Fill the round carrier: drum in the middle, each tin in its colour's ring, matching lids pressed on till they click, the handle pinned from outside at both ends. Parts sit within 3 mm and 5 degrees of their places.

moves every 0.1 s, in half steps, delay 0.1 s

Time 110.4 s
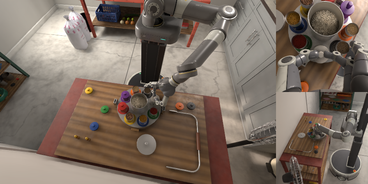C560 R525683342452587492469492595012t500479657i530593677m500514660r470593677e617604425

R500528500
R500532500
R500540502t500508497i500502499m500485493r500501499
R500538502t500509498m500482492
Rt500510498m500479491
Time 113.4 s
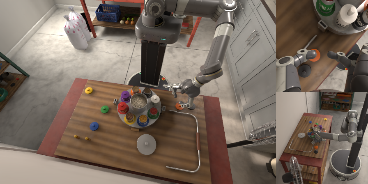C560 R568688340463592487448491585030t500472658i530620661m500525660r470620661e621600440

R594532493504486492500i500505496r500503497
R588532495504486492500
R570524494504488494500r500503497
R548514495504492494500r500503497
R524508499502496496500r500503497
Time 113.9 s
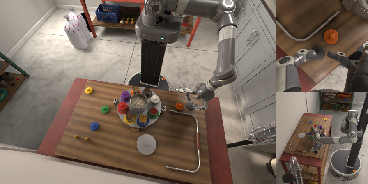C560 R590695338470594487438491578030t500472658i530624657m500525660r470618663e621602441

Rr500503497
Rr500503497
hold
R498502500t500503500m500497500r500508493
R498514500t500504498i500499501m500495498r500508493
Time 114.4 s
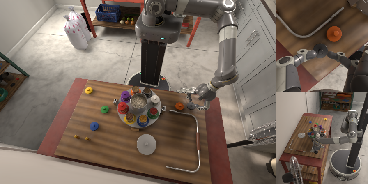C560 R591696338471595487438492578029t500472658i530625657m500525660r470616664e621602441

R498528498t500503500i500500499m500498500r500509492
R500532498t500504499i500499501m500494498r500505496
R500526500500498498500t500500501i500500499m500501501r500505495
R500514502t500502499i500501499m500495499r500503498
Rt500499501i500503497m500503502r500503497
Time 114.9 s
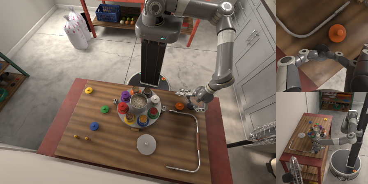C560 R591703338471595487437492577021t500476657i530621660m500520659r470623659e620605440

Ri500505496
Rt500503500i500504496m500498501
Rt500505500m500495500
Rt500505500m500495500
Rt500504500m500495500
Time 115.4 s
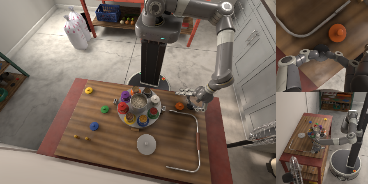C560 R591703338472595487437492577015t500480658i530624657m500518660r470625657e620605440

Rt500501499i500500501m500496498r500499501
Rt500507496i500495504m500486492r500494505
Rt500513492i500493506m500478486r500493506
Rt500515491i500490509m500476484r500492506
R498498500t500516491i500493505m500476485r500492506
R496484502i500495504r500492506
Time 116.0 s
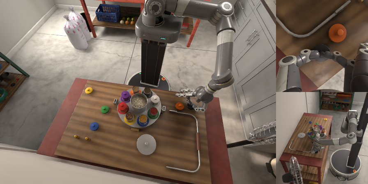C560 R591703338472595487437492577011t500481656i530615666m500515658r470617663e620605440

R490466505498502500500t500515492i500494504r500492505
R469456514500508500500i500493504r500492505
R441454523500512500500i500495503r500492505e502472508
R423456526500514500500i500495503r500492505e502472508
R413460529500514502500i500494503r500492505e500472496
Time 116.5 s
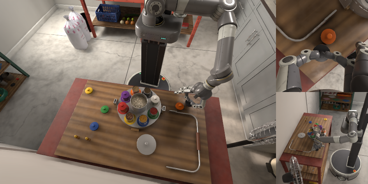C560 R581692342471595488442493581011t500481656i530606671m500515659r470605671e621598443

R409462527502516502500i500495502r500492504
R407464527502516502500
R405468527500516502500i500496502e497482484
R405468527500516502500i500495502m500476486r500497501e495482476
R405472525502516500500e494478466
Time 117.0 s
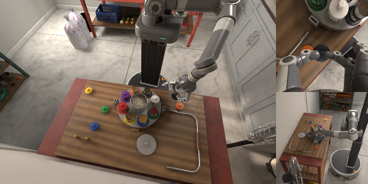C560 R553682350469595493456493590011t500482656i530598675m500515659r470596676e620590439

R403474525502516500500
R403476523500516502500
R403482523500516502500
R405492521500516502500
R409500517500514502500
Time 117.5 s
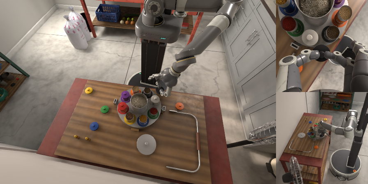C560 R526676357468595498470492595011t500482657i530595676m500515659r470594676e617585424

R429506514502512502500
R453508511502508500500e486512461
R474506505500504500500e495512482
hold
hold
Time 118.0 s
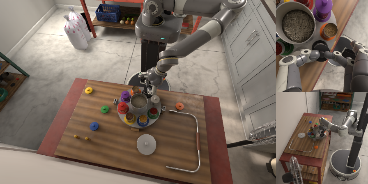C560 R514678359468595500476492597011t500482657i530595676m500515659r470594676e613586415

hold
R498510498
R498520498
R498520500
R500516500
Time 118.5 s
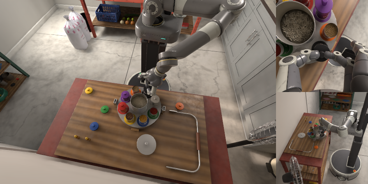C560 R514681359468595501476492597011t500482657i530595676m500515659r470594676e613589414

R500520500
R500528500
R500532500
R500538500500500500500
R500536502
